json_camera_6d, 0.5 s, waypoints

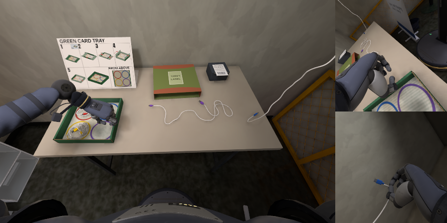R 467 -387 96, 6 -40 92, 4 -92 -40, 0, tips 17 39 107, 19 51 108, 7 45 65, -10 42 57, -22 41 52. L -272 59 638, 0 58 81, -99 -12 9, 6, tips 18 -32 106, 18 -63 108, 6 -44 74, -10 -40 66, -22 -39 59. Base. Head 0 54. Camera 1461, 0 -58 -81
{"right": {"position": [0.467, -0.387, 0.096], "rotation": [-0.997, -0.061, 0.042, 0.039, -0.915, -0.401], "gripper": 0.000, "thumb": [0.017, 0.039, 0.107], "index": [0.019, 0.051, 0.108], "middle": [0.007, 0.045, 0.065], "ring": [-0.010, 0.042, 0.057], "little": [-0.022, 0.041, 0.052]}, "left": {"position": [-0.272, 0.059, 0.638], "rotation": [-0.146, 0.803, -0.578, -0.989, -0.118, 0.085], "gripper": 0.006, "thumb": [0.018, -0.032, 0.106], "index": [0.018, -0.063, 0.108], "middle": [0.006, -0.044, 0.074], "ring": [-0.010, -0.040, 0.066], "little": [-0.022, -0.039, 0.059]}, "base": [0.000, 0.000, 0.000], "head": [0.000, 0.948]}

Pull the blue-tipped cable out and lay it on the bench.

{"right": {"position": [0.361, -0.263, 0.216], "rotation": [-0.998, 0.044, -0.035, -0.044, -0.999, -0.025], "gripper": 0.000, "thumb": [0.018, 0.044, 0.105], "index": [0.020, 0.047, 0.106], "middle": [0.007, 0.044, 0.065], "ring": [-0.011, 0.041, 0.058], "little": [-0.021, 0.040, 0.053]}, "left": {"position": [-0.272, 0.059, 0.638], "rotation": [-0.146, 0.803, -0.578, -0.989, -0.118, 0.085], "gripper": 0.006, "thumb": [0.018, -0.032, 0.106], "index": [0.018, -0.063, 0.107], "middle": [0.006, -0.044, 0.074], "ring": [-0.010, -0.040, 0.066], "little": [-0.021, -0.039, 0.059]}, "base": [0.000, 0.000, 0.000], "head": [0.001, 0.948]}
